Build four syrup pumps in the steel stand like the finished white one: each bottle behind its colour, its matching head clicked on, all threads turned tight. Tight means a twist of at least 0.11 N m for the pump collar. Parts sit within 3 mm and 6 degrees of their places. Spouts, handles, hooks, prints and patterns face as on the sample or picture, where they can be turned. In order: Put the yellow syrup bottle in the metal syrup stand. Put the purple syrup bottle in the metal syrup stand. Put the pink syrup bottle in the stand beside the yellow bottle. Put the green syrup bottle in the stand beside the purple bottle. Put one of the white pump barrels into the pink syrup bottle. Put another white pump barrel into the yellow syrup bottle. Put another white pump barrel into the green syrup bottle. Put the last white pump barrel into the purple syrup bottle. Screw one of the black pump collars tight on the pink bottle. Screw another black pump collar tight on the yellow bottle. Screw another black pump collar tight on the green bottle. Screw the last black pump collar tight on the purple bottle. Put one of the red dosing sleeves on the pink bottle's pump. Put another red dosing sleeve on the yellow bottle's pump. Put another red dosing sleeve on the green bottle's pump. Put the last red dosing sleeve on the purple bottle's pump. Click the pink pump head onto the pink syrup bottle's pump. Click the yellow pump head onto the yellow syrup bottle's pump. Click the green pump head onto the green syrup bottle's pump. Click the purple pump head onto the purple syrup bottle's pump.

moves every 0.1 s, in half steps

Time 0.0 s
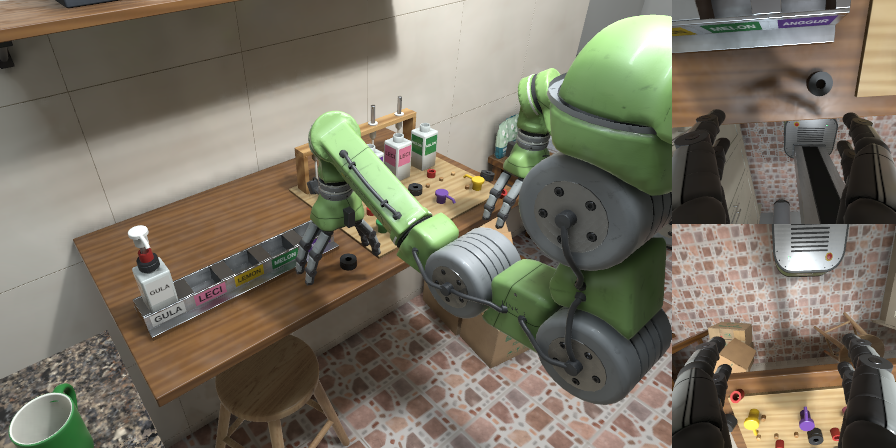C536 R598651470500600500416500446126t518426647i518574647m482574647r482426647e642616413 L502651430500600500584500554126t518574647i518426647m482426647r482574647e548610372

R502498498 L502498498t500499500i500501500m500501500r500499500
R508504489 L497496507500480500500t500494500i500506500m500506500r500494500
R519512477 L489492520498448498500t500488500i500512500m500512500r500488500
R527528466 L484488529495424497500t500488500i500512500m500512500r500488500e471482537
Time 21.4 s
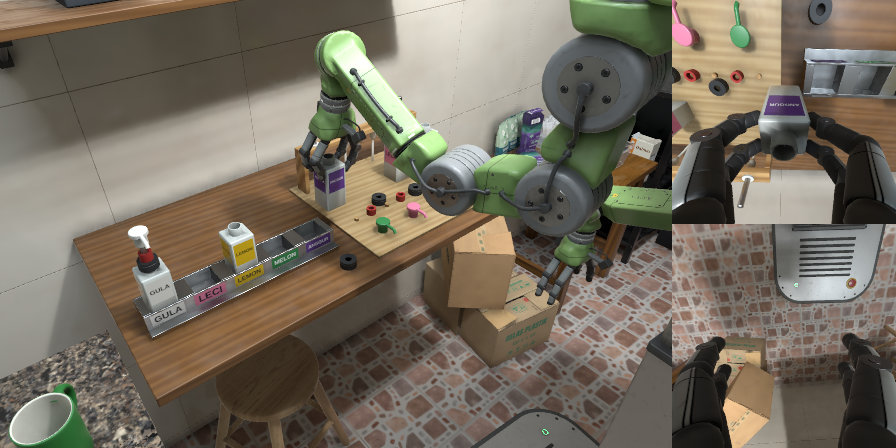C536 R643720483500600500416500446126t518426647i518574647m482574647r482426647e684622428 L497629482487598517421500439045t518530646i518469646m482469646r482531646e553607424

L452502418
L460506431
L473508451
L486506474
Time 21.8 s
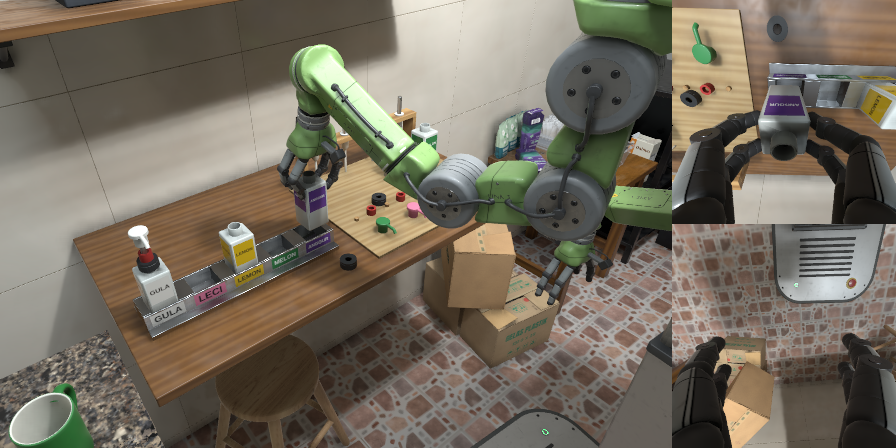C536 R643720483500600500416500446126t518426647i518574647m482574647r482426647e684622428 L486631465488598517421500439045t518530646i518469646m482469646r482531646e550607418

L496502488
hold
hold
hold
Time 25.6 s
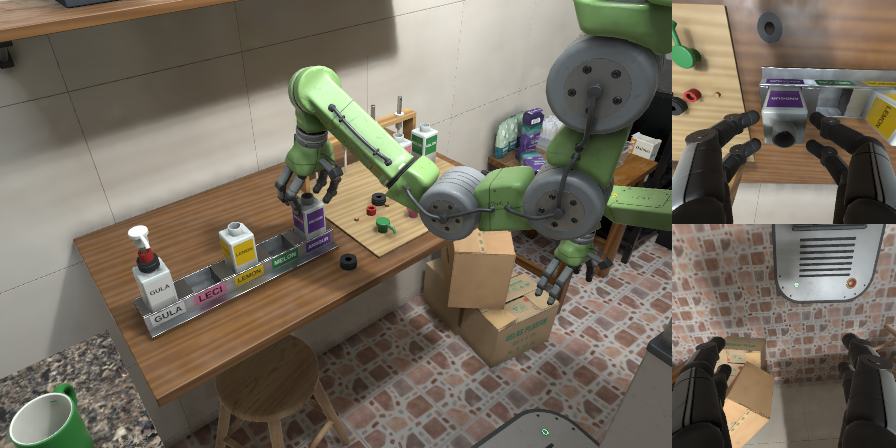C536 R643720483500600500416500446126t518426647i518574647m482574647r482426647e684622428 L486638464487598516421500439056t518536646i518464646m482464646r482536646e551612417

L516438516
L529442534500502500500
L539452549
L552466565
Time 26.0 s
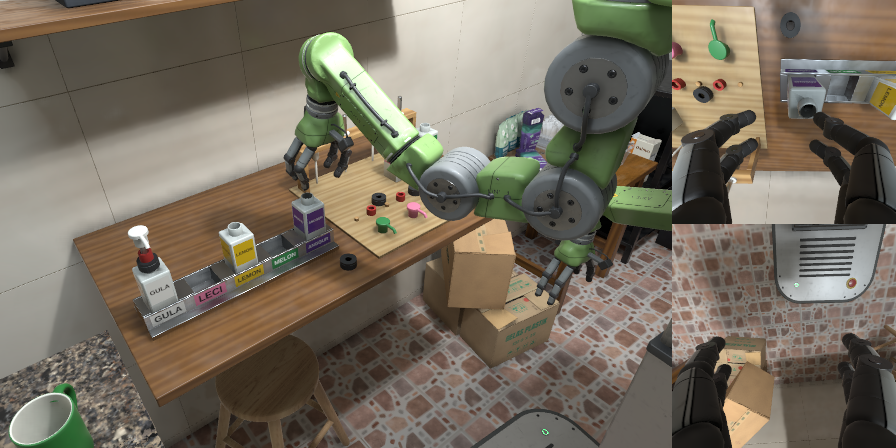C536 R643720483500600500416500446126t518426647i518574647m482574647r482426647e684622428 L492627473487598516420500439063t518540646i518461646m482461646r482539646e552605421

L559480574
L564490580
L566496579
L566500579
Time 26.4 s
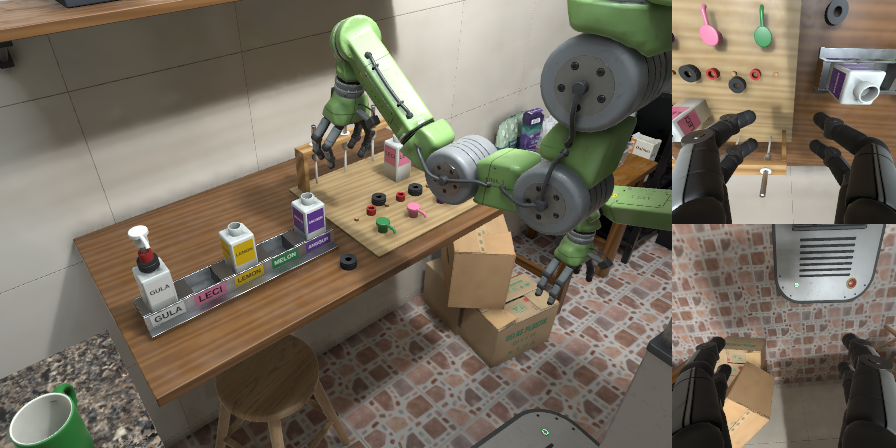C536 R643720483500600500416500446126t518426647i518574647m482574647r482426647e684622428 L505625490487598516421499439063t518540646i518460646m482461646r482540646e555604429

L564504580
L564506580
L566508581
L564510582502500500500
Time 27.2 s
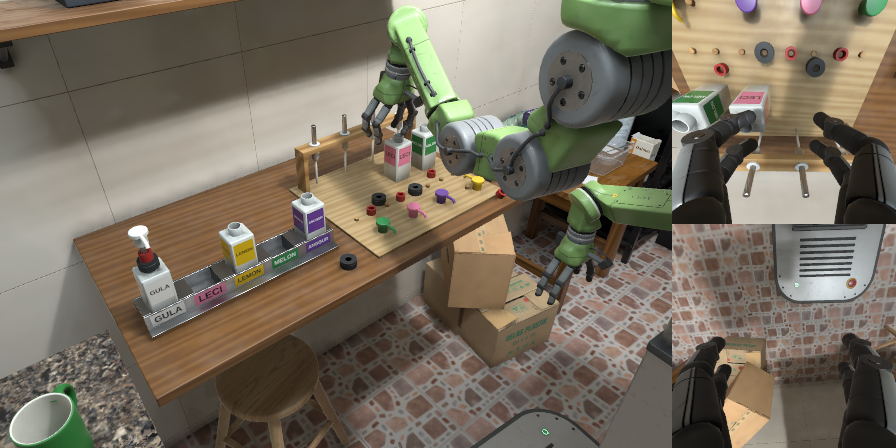C536 R643720483500600500416500446126t518426647i518574647m482574647r482426647e684622428 L532630525487598516421499439063t518540646i518460646m482461646r482540646e564603450

L555514569
L542514552
L527512532
L512506512
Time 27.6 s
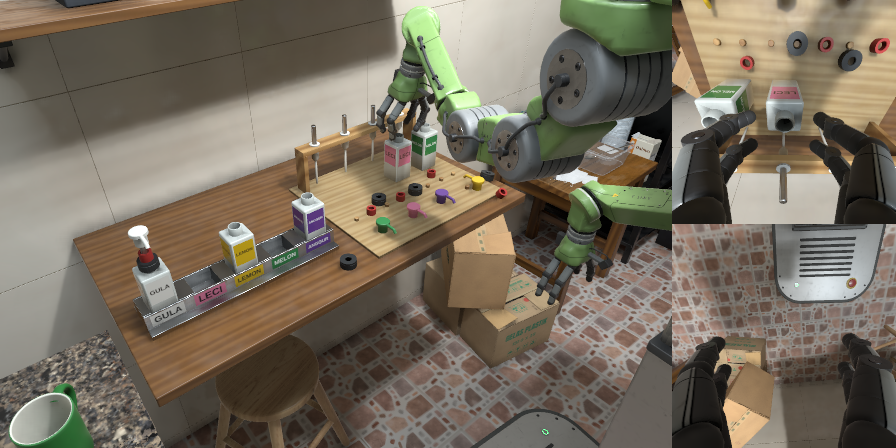C536 R643720483500600500416500446126t518426647i518574647m482574647r482426647e684622428 L540633536487598516421499439063t518540646i518460646m482461646r482540646e568601457

Le504474487
Le504474485
Le504474485
hold
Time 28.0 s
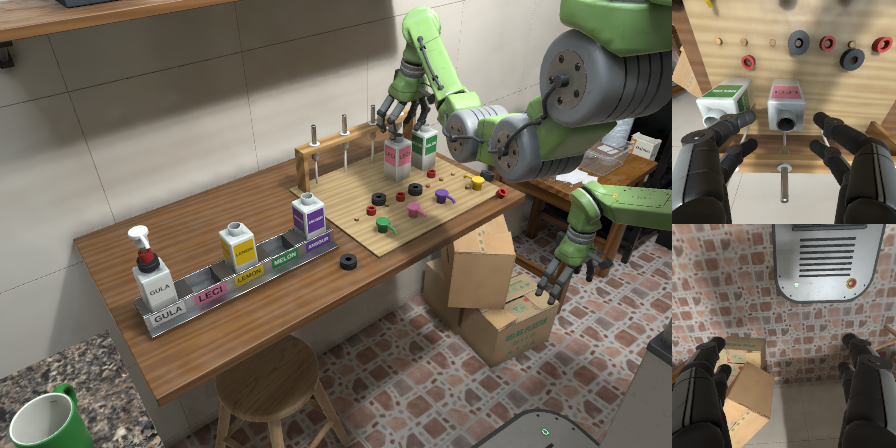C536 R643720483500600500416500446126t518426647i518574647m482574647r482426647e684622428 L540632535487598516421500439063t518540646i518460646m482461646r482540646e568601457

hold
L499500496
L497500496
hold
Le504472487
hold
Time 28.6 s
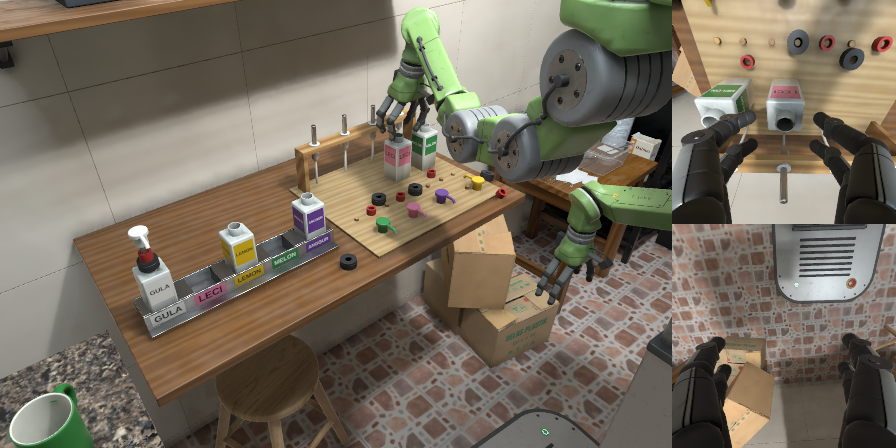C536 R643720483500600500416500446126t518426647i518574647m482574647r482426647e684622428 L540633535487598516421500439063t518540646i518460646m482461646r482540646e567601457

hold
L500514498
L500530498
L500540498
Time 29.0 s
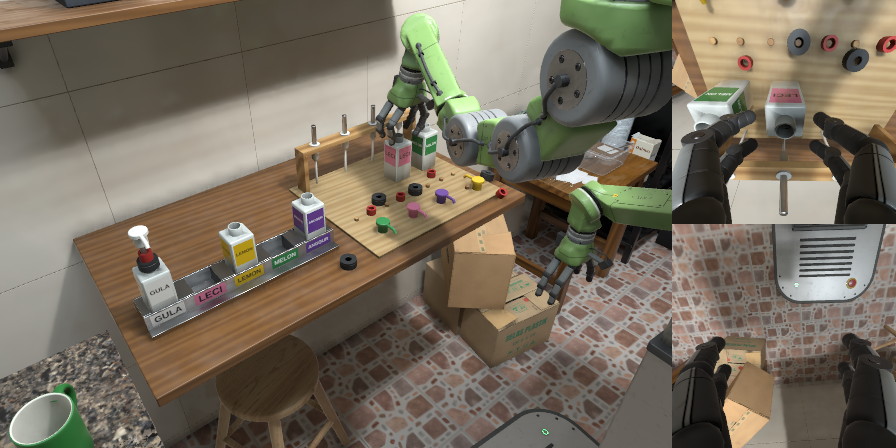C536 R643720483500600500416500446126t518426647i518574647m482574647r482426647e684622428 L540637536487598516421500439063t518540646i518460646m482461646r482540646e568603456

L498540498
L498532498
L500522498
L500510498
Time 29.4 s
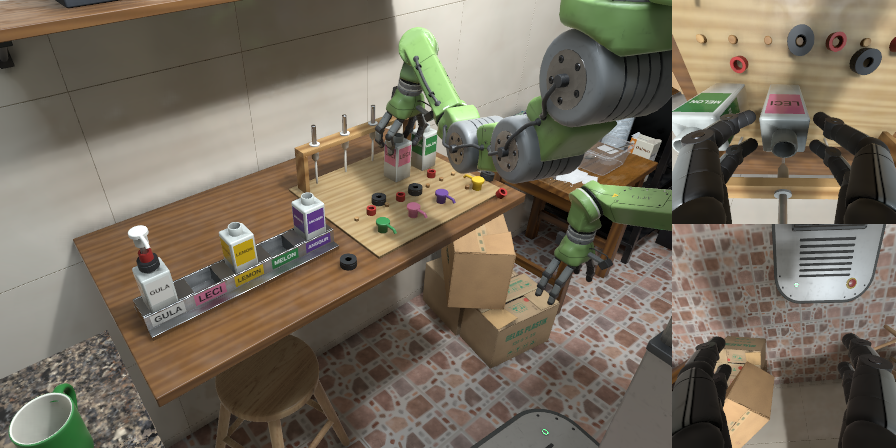C536 R643720483500600500416500446126t518426647i518574647m482574647r482426647e684622428 L539643536487598516421500439063t518540646i518460646m482461646r482540646e568606455

hold
hold
Lt500497500i500503500m500503500r500497500
Lt500492500i500508500m500508500r500492500
Lt500488500i500512500m500512500r500488500
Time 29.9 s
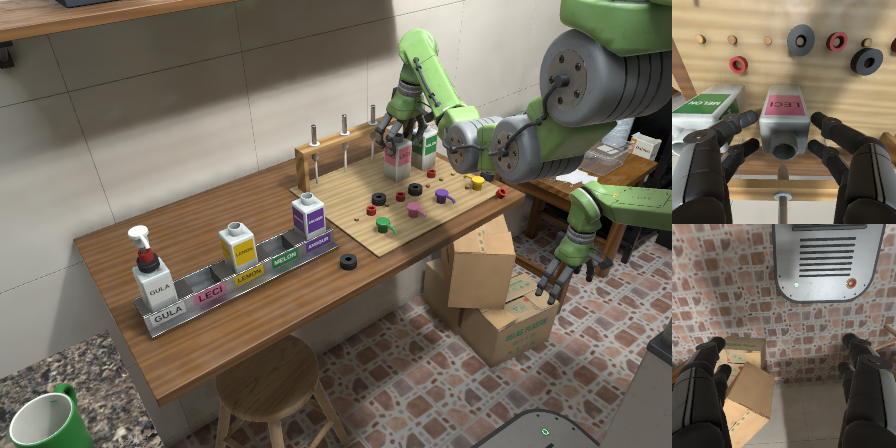C536 R643720483500600500416500446126t518426647i518574647m482574647r482426647e684622428 L539644536487598516421500439058t518537646i518463646m482463646r482537646e568606455

Lt500492500i500508500m500508500r500492500
Lt500494499i500510498m500510498r500490498
Lt500484496i500525493m500525493r500476493
Lt500473490i500539484m500539484r500462484
Lt500472490i500540484m500539484r500461484
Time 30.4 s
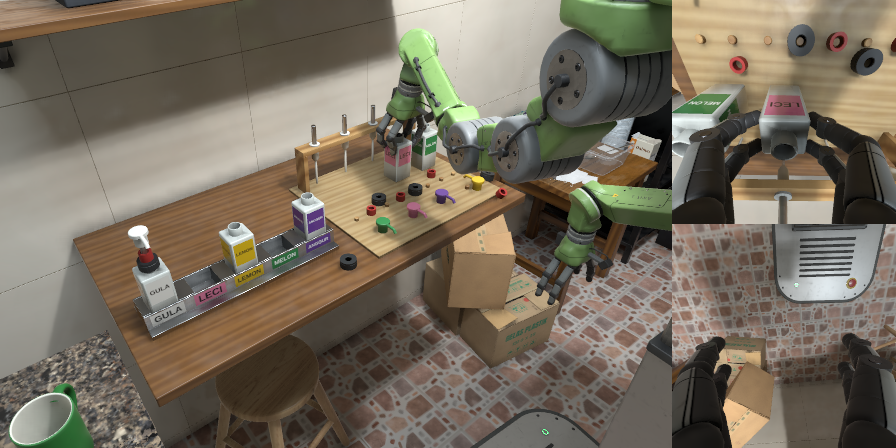C536 R643720483500600500416500446126t518426647i518574647m482574647r482426647e684622428 L539644536487598516421500439045t518531646i518469646m482469646r482531646e568606455

L500496498r500461484
L500478498
L499460496
L490452489
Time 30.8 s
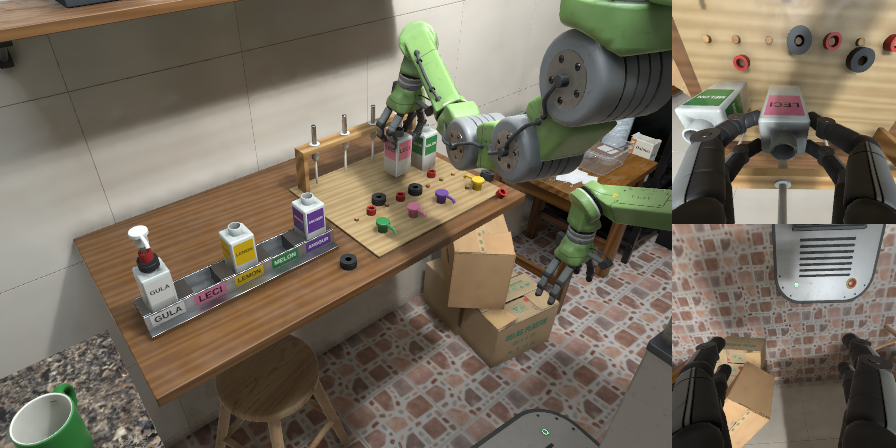C536 R643720483500600500416500446126t518426647i518574647m482574647r482426647e684622428 L539638536487598517420500439045t518531646i518469646m482469646r482531646e568605456

L477454481
L454462464
L434470449
L418478437
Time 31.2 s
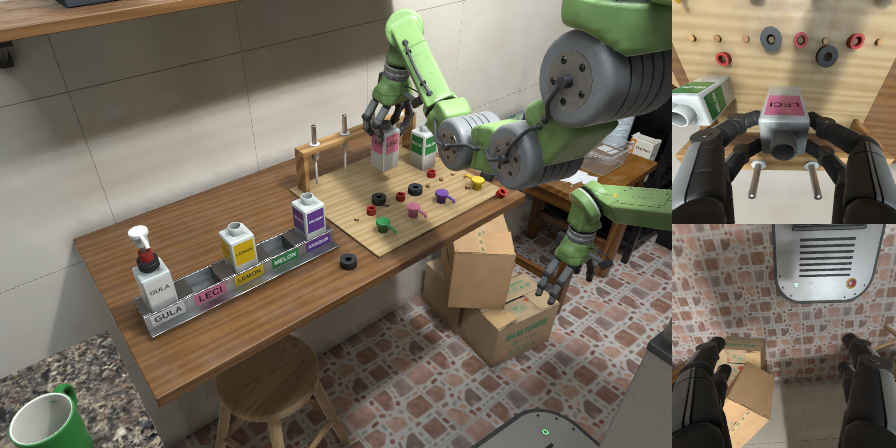C536 R643720483500600500416500446126t518426647i518574647m482574647r482426647e684622428 L528631528487598517420500439045t518531646i518469646m482469646r482531646e563603453

L412484434
L409492430
L409494430
L411496432500500500500
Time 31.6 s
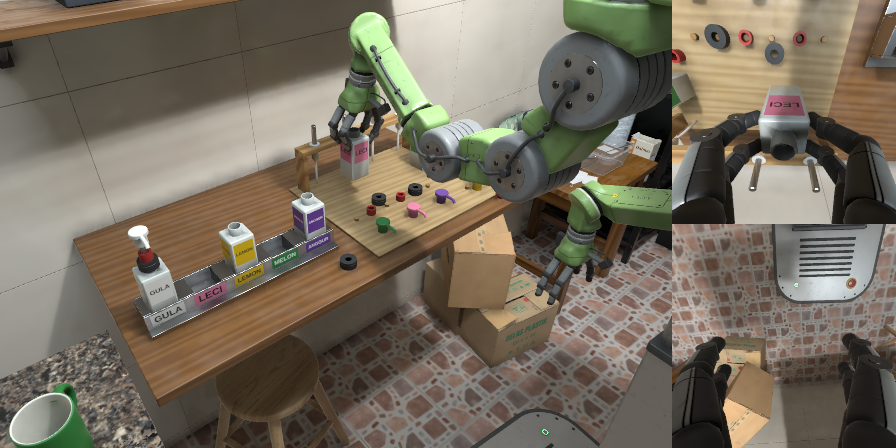C536 R643720483500600500416500446126t518426647i518574647m482574647r482426647e684622428 L508630513488598517420500439045t518531646i518469646m482469646r482531646e554604446

L411498432
L409498430
L409500430
L411500432
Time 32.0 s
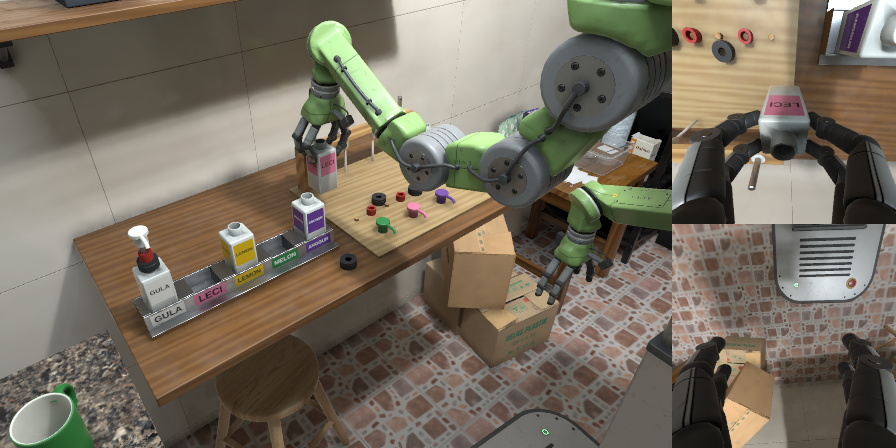C536 R643720483500600500416500446126t518426647i518574647m482574647r482426647e684622428 L492630500488598517420501440045t518531646i518469646m482469646r482531646e545603439

L411498432
L409496430
L411498430
L411498430
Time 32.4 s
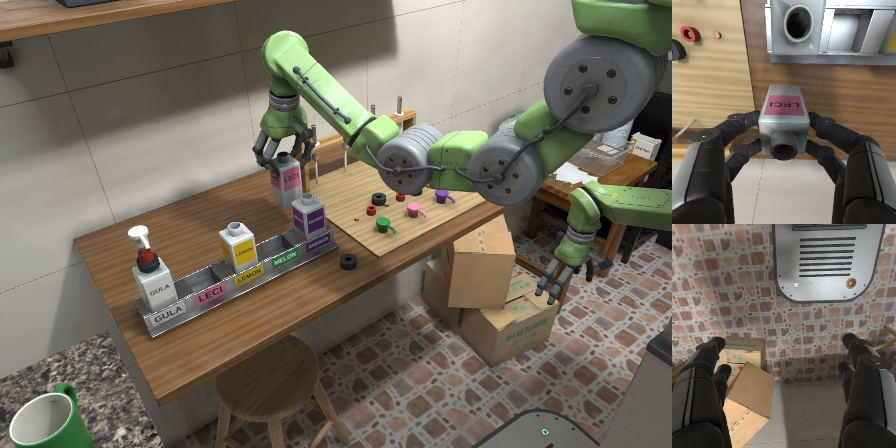C536 R643720483500600500416500446126t518426647i518574647m482574647r482426647e684622428 L470630484488598517420501440045t518531646i518469646m482469646r482531646e535600433

L411498432
L411498432
L413498430
L415496428
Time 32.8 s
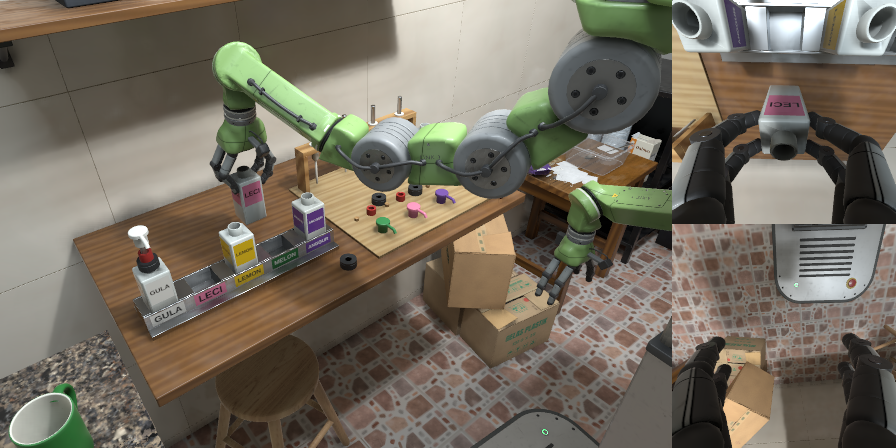C536 R643720483500600500416500446126t518426647i518574647m482574647r482426647e684622428 L450630470488598517420501440045t518531646i518469646m482469646r482531646e524595427

L416496425
L424498420500498502500
L431498417
L446496421
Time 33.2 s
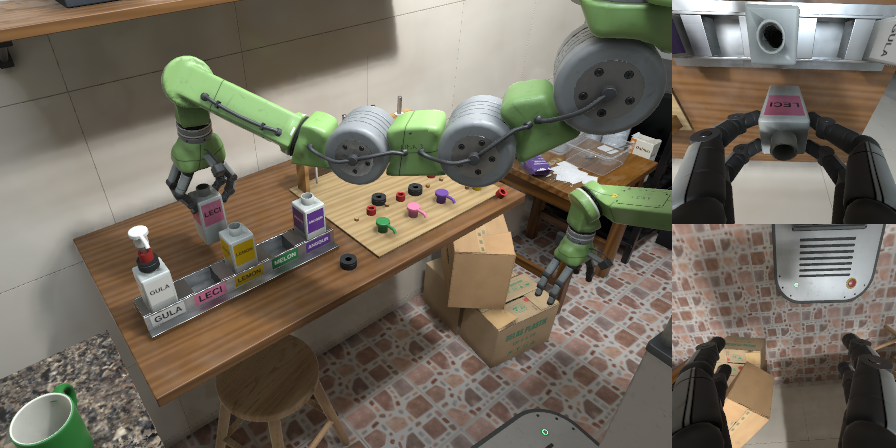C536 R643720483500600500416500446126t518426647i518574647m482574647r482426647e684622428 L434630452488598517421501439045t518531646i518469646m482469646r482531646e514586420

L463496427
L484496432
L500496433
L520498426
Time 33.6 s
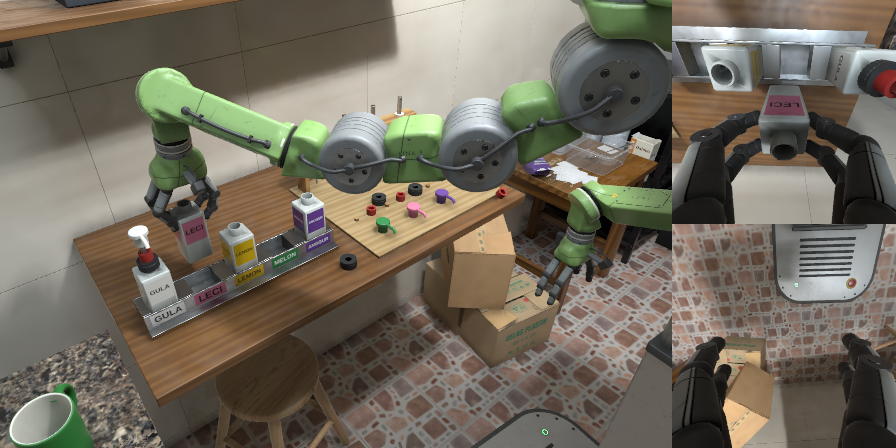C536 R643720483500600500416500446126t518426647i518574647m482574647r482426647e684622428 L431630438487598517421500439045t518531646i518469646m482469646r482531646e512586412

L529502423
L529508435
L520510455
L511506478
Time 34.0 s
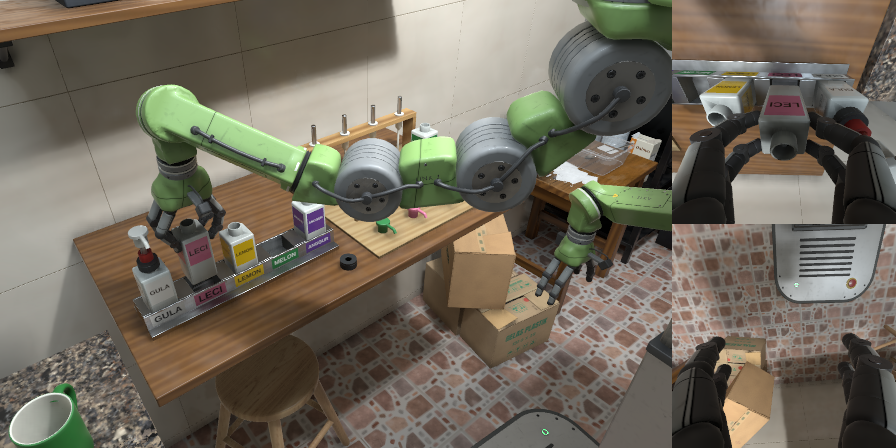C536 R643720483500600500416500446126t518426647i518574647m482574647r482426647e684622428 L435632425487598517421500439045t518531646i518469646m482469646r482531646e516593405

L505500493
hold
hold
hold
hold
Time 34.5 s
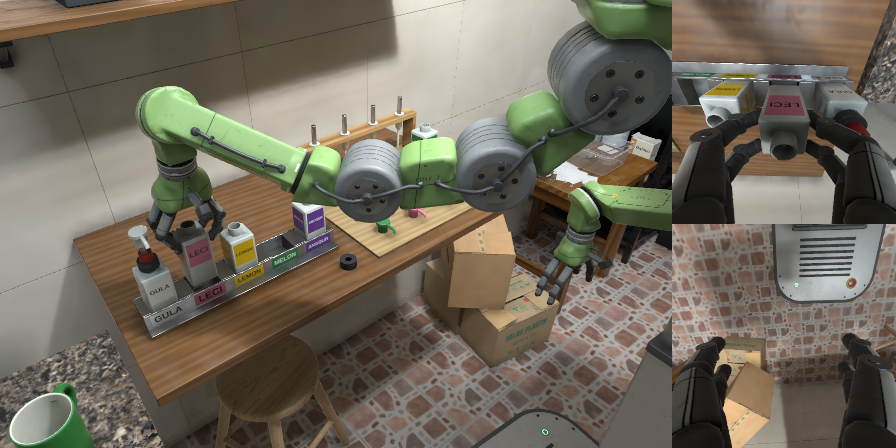C536 R643720483500600500416500446126t518426647i518574647m482574647r482426647e684622428 L435632425487598517421500439045t518531646i518469646m482469646r482531646e516594405

L506496499
L506496501
hold
hold
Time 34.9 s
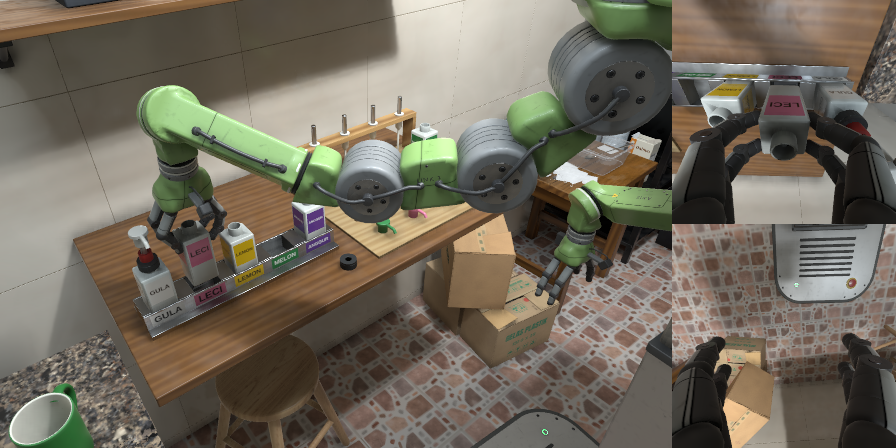C536 R643720483500600500416500446126t518426647i518574647m482574647r482426647e684622428 L436632425487598517421500439045t518531646i518469646m482469646r482531646e517594405

L504496499
hold
L504500499
L502506500
L502512500
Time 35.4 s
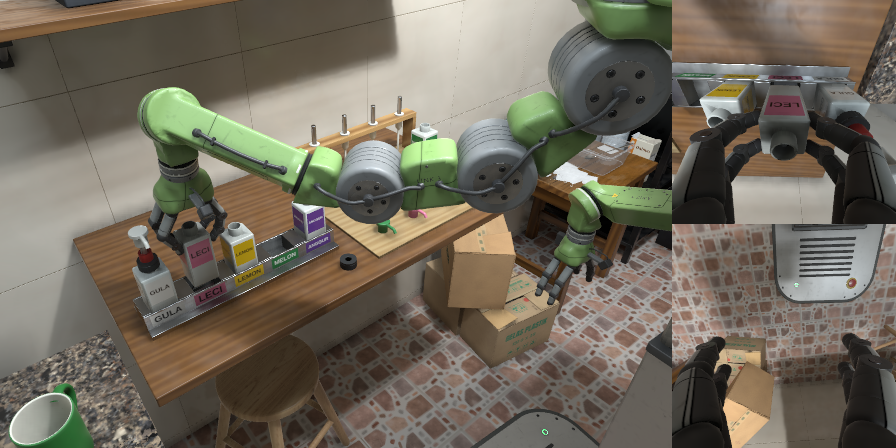C536 R643720483500600500416500446126t518426647i518574647m482574647r482426647e684622428 L436633426488598517421500439045t518531646i518469646m482469646r482531646e517594405

L502516500
L504520499498500500500
L504522499
L504522499
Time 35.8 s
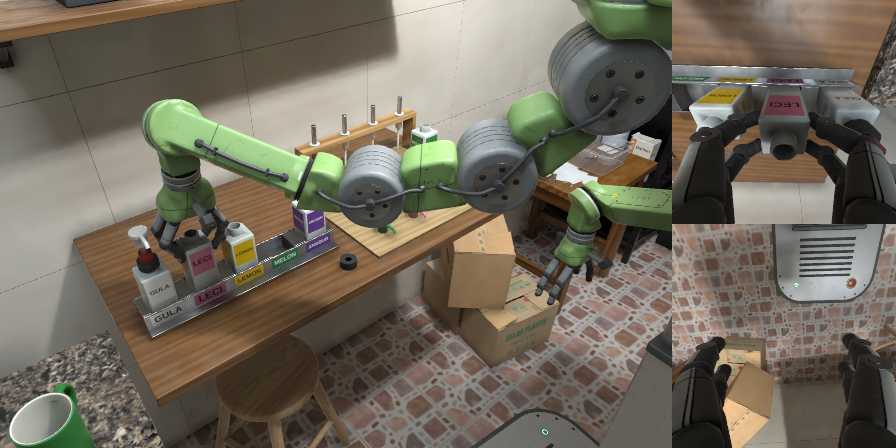C536 R643720483500600500416500446126t518426647i518574647m482574647r482426647e684622428 L436638426488598516421500439045t518531646i518469646m482469646r482531646e517596405

L504522499
L504520499
L502516500
L502510500
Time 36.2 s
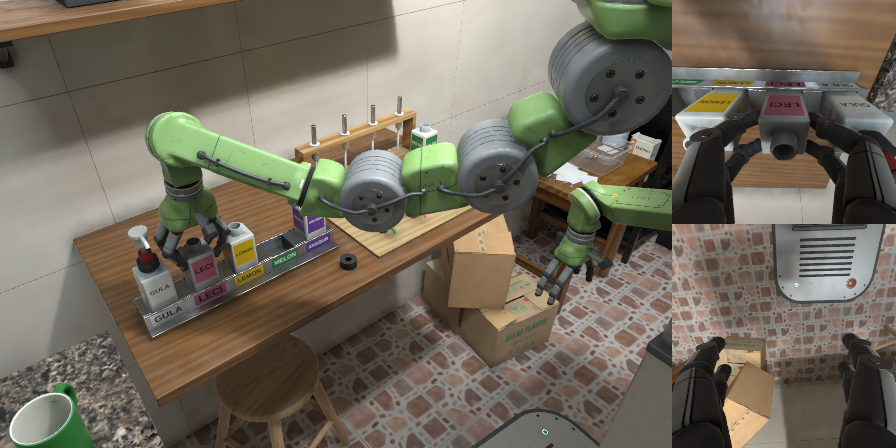C536 R643720483500600500416500446126t518426647i518574647m482574647r482426647e684622428 L436642426488598516421500439045t518531646i518469646m482469646r482531646e518598405

hold
Lt500485496i500523494m500523494r500478494
L504498499t500499500i500502500m500502500r500498500
Lt500501500i500499500m500499500r500501500
Lt500501500i500499500m500499500r500501500
Lt500501500i500499500m500499500r500501500
Lt500502500i500499500m500499500r500501500
Li500499500m500499500r500501500
Li500499500m500499500
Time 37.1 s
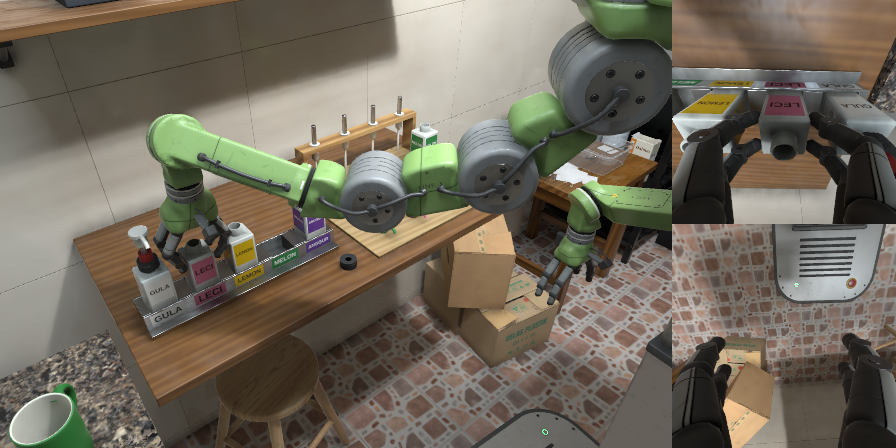C536 R643720483500600500416500446126t518426647i518574647m482574647r482426647e683622428 L436643426488598516421500439052t518534646i518466647m482466646r482534646e518598405

hold
Li500499500m500499500
Li500499500r500501500
Lm500499500
Lt500501500i500499500m500499500
L502488500
L504468499
L507452503t500505500i500495500m500495500r500505500
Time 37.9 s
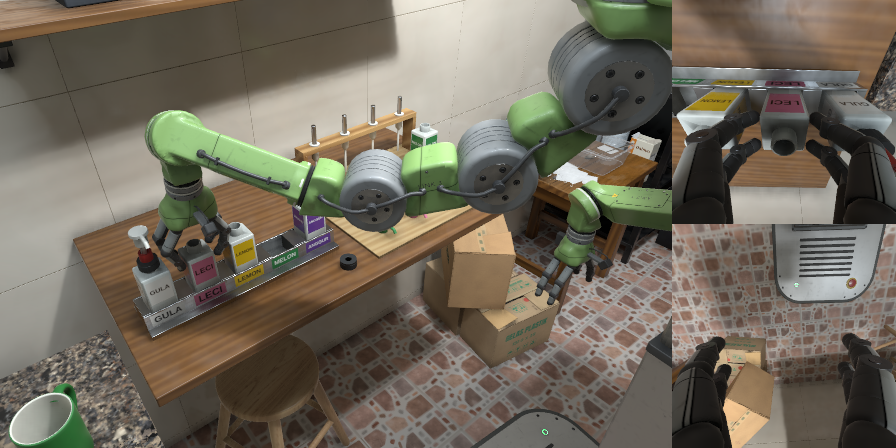C536 R643720483500600500416500446126t518426647i518574647m482574647r482426647e684622428 L436640426487598516421500439054t518535646i518465646m482465646r482535646e518597405

L516446512
L530446526
L549452543
L563458559
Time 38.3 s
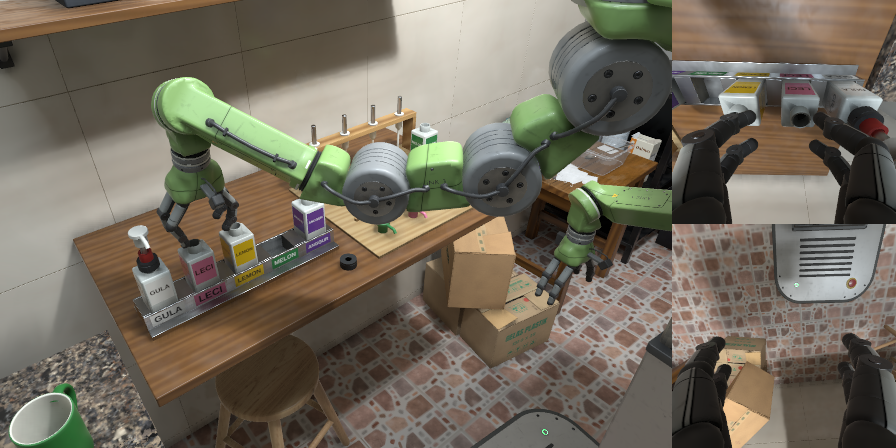C536 R643720483500600500416500446126t518426647i518574647m482574647r482426647e684622428 L441630431487598516421499439063t518540646i518461646m482461646r482539646e520596408

L573468570
L578476576
L580482577
L580486577
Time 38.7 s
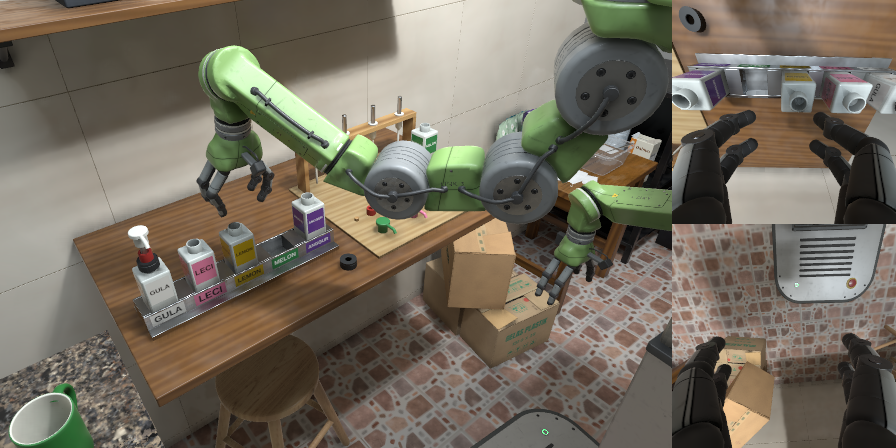C536 R643720483500600500416500446126t518426647i518574647m482574647r482426647e684622428 L455625445487598516421499439063t518540646i518460646m482461646r482539646e529599414

L580490577
L580492577
L580494577
L580496577
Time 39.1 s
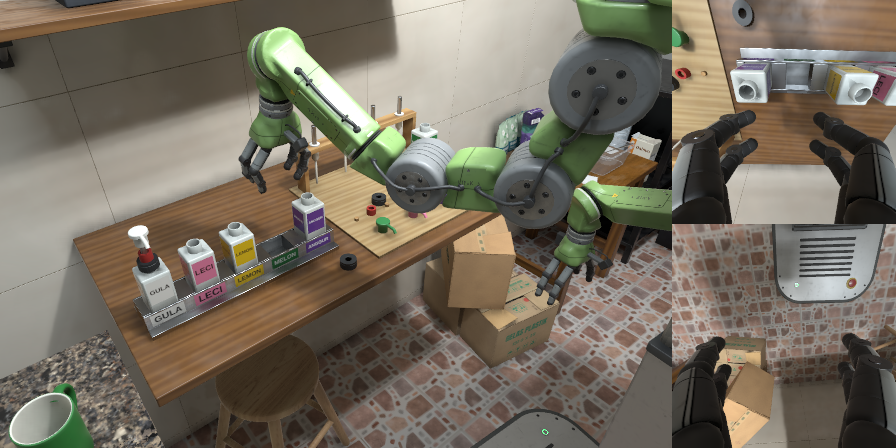C536 R643720483500600500416500446126t518426647i518574647m482574647r482426647e684622428 L473623463487598516421499439063t518540646i518460646m482461646r482539646e539601421

L580498577502500500500
L580498575
L580498575
L580500575
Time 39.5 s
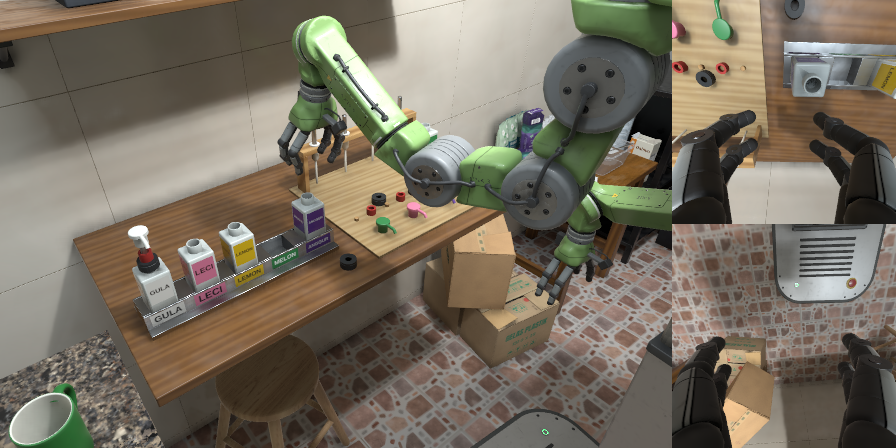C536 R643720483500600500416500446126t518426647i518574647m482574647r482426647e684622428 L487623478487598516421499439063t518540646i518460646m482461646r482539646e547603428

L578500576
L578502576
L578502576
L580502575
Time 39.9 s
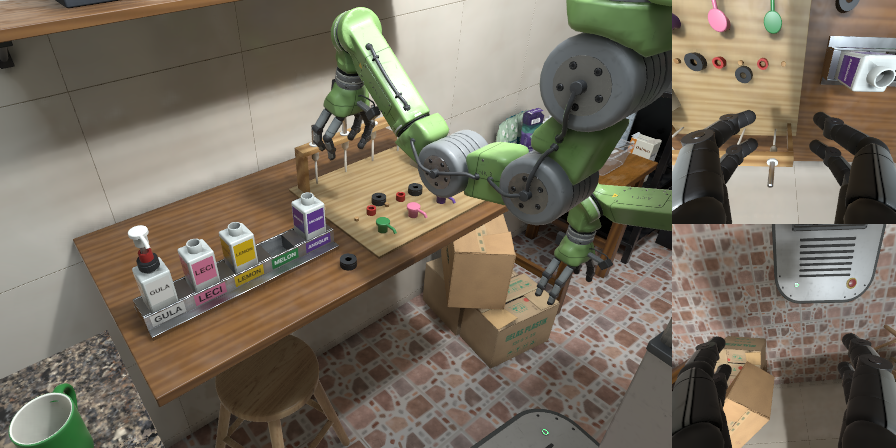C536 R643720483500600500416500446126t518426647i518574647m482574647r482426647e684622428 L506623496487598516421499439063t518540646i518460646m482461646r482539646e554604436

L580500575
L578500576
L578500576
L577502574
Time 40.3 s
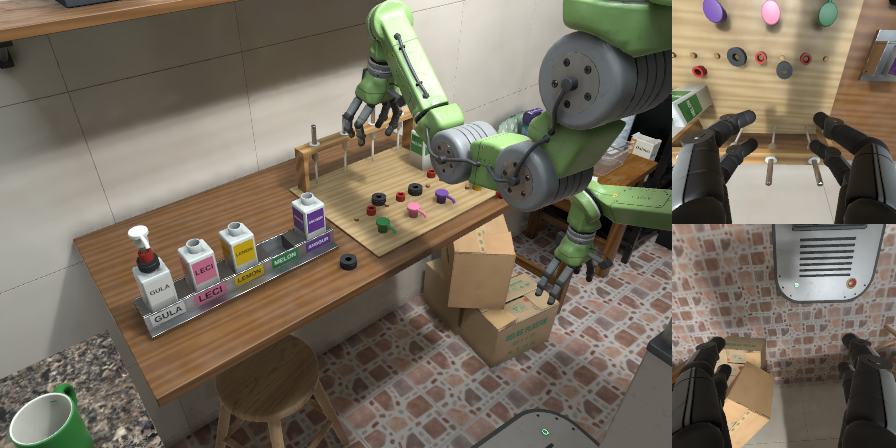C536 R643720483500600500416500446126t518426647i518574647m482574647r482426647e684622428 L520624511487598516421499439063t518540646i518460646m482461646r482539646e560604445

L579502573
L577502574
L578502576
L578504576
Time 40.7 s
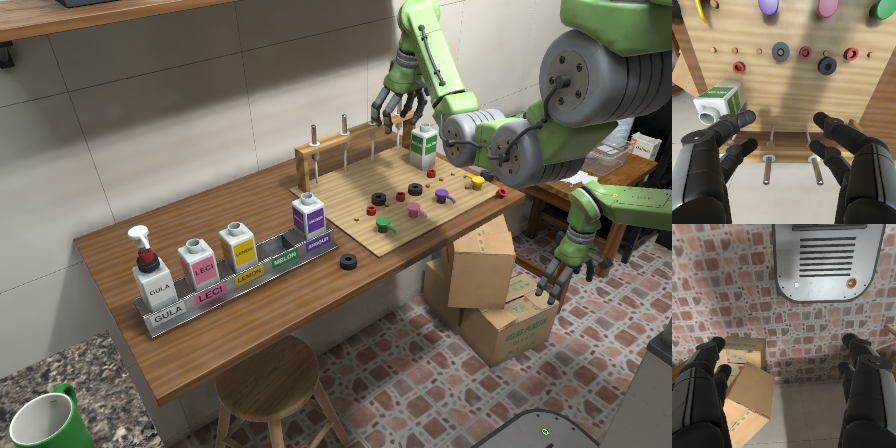C536 R643720483500600500416500446126t518426647i518574647m482574647r482426647e684622428 L536625527487598516421499439063t518540646i518460646m482461646r482539646e567602456

L577508574
L573514570
L568520563
L554524549
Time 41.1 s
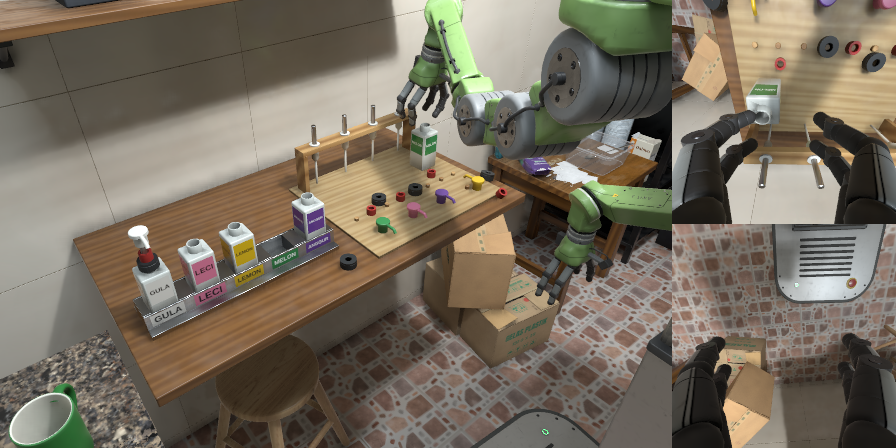C536 R643720483500600500416500446126t518426647i518574647m482574647r482426647e684622428 L553627544487598515421499439063t518540646i518460646m482461646r482539646e574596465

L533526530
L514522514
L502512502
hold
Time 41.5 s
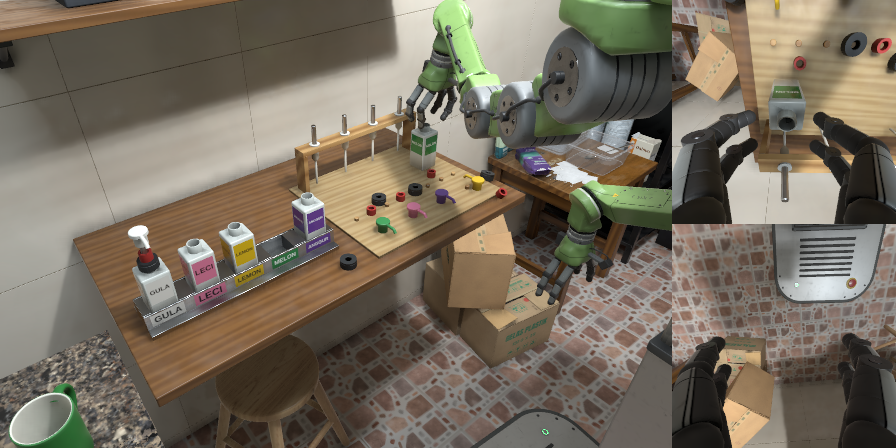C536 R643720483500600500416500446126t518426647i518574647m482574647r482426647e684622428 L559632550487598516421499439064t518540646i518460646m482461646r482539646e576595467

hold
hold
hold
hold
L497500496
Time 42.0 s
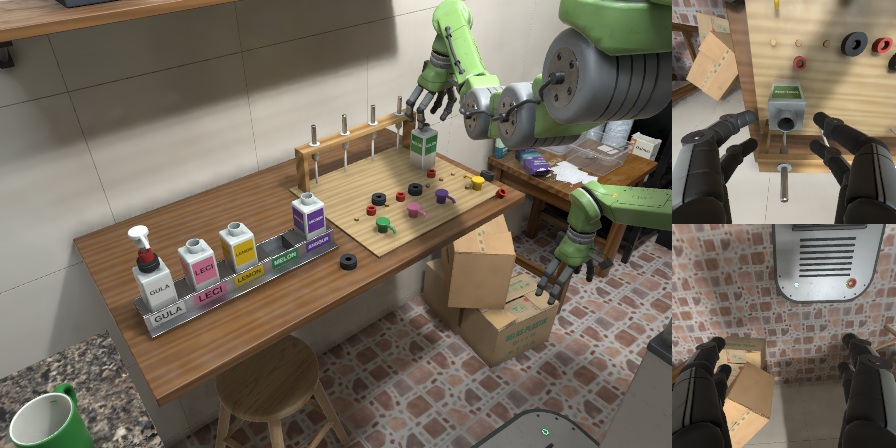C536 R643720483500600500416500446126t518426647i518574647m482574647r482426647e684622428 L559632550487598516421500439064t518540646i518460646m482461646r482539646e576595467

L495500497
Le501476490
Le501476490
Le501476490
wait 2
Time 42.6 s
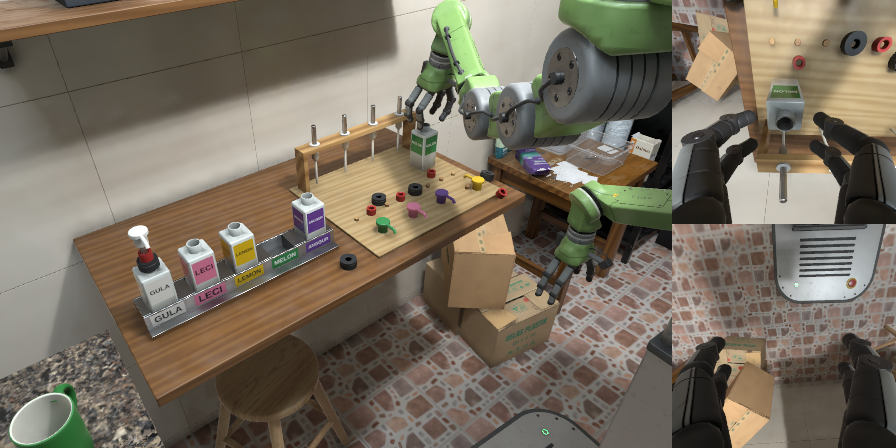C536 R643720483500600500416500446126t518426647i518574647m482574647r482426647e684622428 L558633550487598516421500439064t518540646i518460646m482461646r482539646e576595467

L499514496
L497530496
L498540498500502500500
L498540500
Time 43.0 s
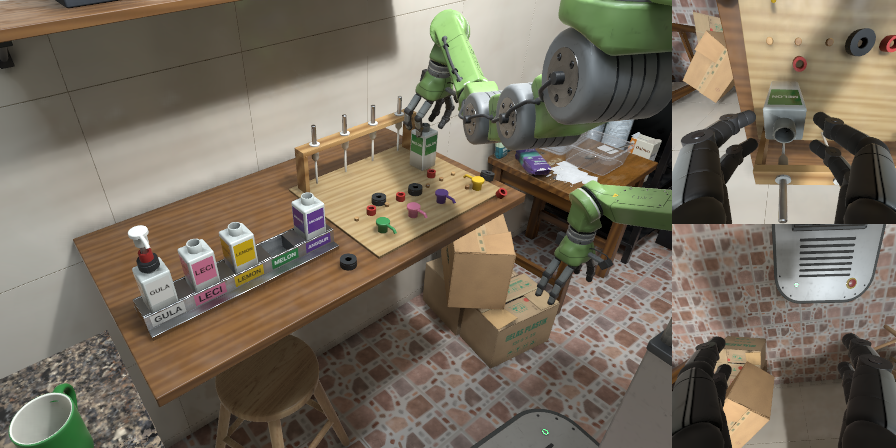C536 R643720483500600500416500446126t518426647i518574647m482574647r482426647e684622428 L558639550487598516420500439063t518540646i518460646m482461646r482539646e576597466

L500534498
L499522496
L499512496502500500500
hold
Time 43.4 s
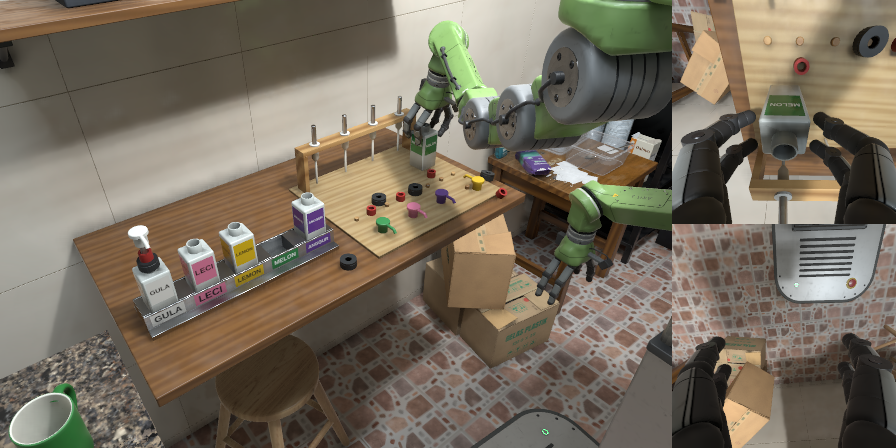C536 R643720483500600500416500446126t518426647i518574647m482574647r482426647e684622428 L558644550487598517420500440064t518540646i518460646m482461646r482539646e576599465

L500498498
Lt500497500i500503500m500503500r500497500
Lt500492500i500508500m500508500r500492500
Lt500488500i500512500m500512500r500488500
Lt500492500i500508500m500508500r500492500
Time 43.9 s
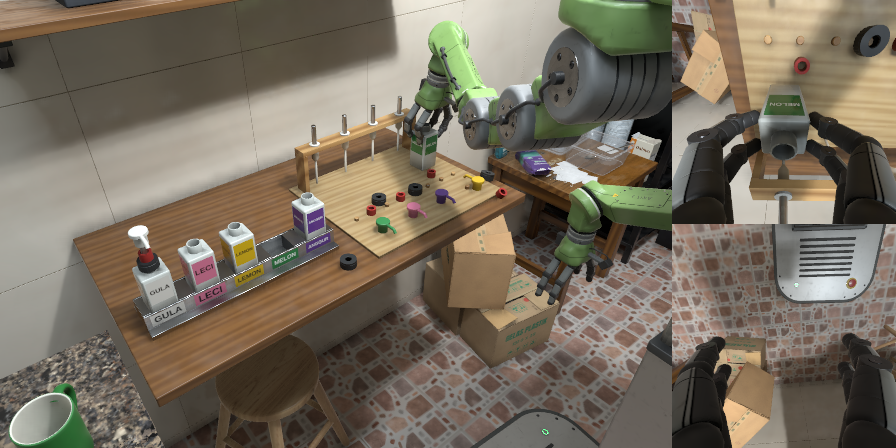C536 R643720483500600500416500446126t518426647i518574647m482574647r482426647e684622428 L558644550487598517420500440051t518533646i518466647m482466646r482534646e576599465

Lt500493499i500512498m500512498r500489498
Lt500483495i500527492m500527492r500474493
Lt500472490i500540483m500540483r500461484
Lr500460483
L499494496t500473490r500461484
L499480496m500538484
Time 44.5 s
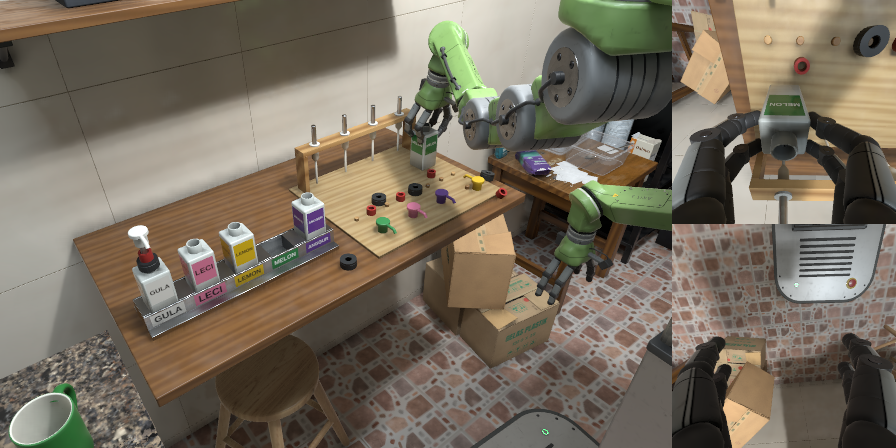C536 R643720483500600500416500446126t518426647i518574647m482574647r482426647e684622428 L558644550487598517420500440045t518531646i518469646m482470646r482531646e576599465

L497466496
L491464491
L479470483
L456480464
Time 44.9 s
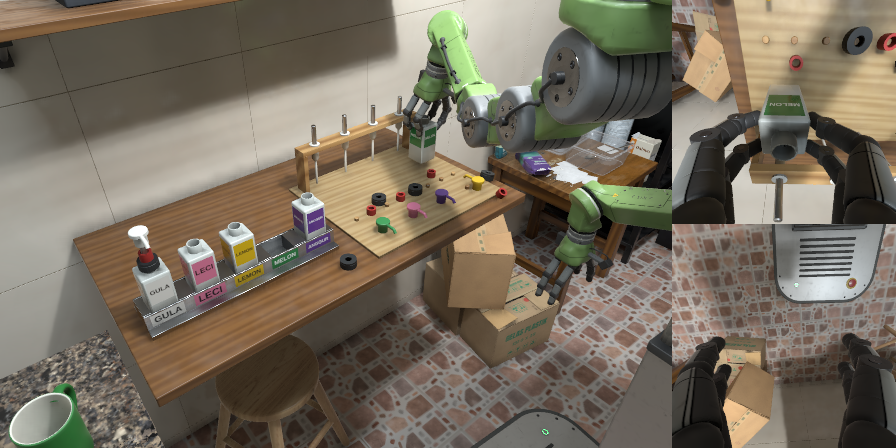C536 R643720483500600500416500446126t518426647i518574647m482574647r482426647e684622428 L557638549487598517420500440045t518531646i518469646m482470646r482531646e575599465

L434482449
L418488437
L412490434
L411492432
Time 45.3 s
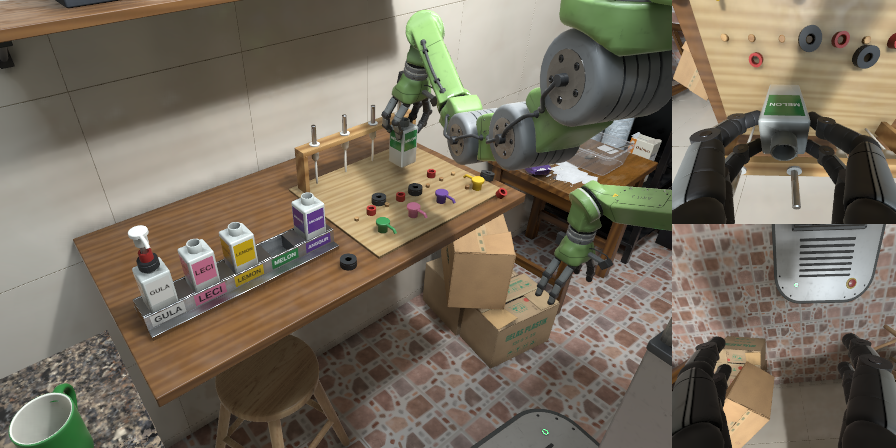C536 R643720483500600500416500446126t518426647i518574647m482574647r482426647e684622428 L540635537487598518420501440045t518531646i518469646m482470646r482531646e568604458

L412492434
L412494434
L411494432
L413494432
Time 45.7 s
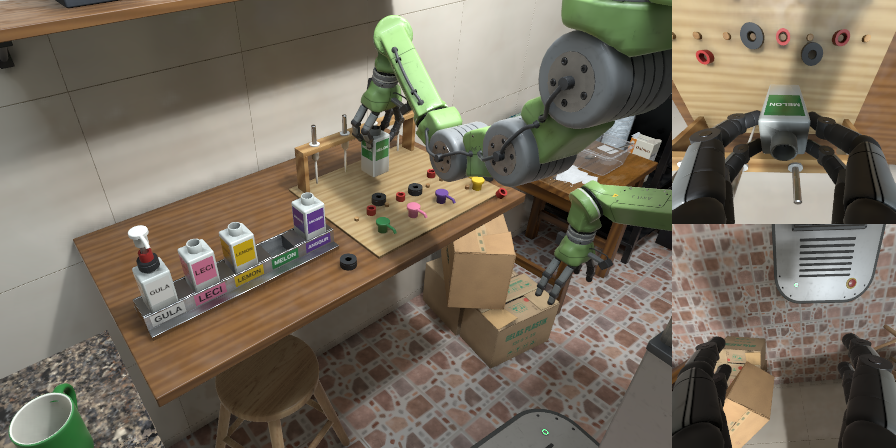C536 R643720483500600500416500446126t518426647i518574647m482574647r482426647e684622428 L521633523487598517420501440045t518531646i518469646m482470646r482531646e559607450

L412494434
L412496434
L414496434
L414494434
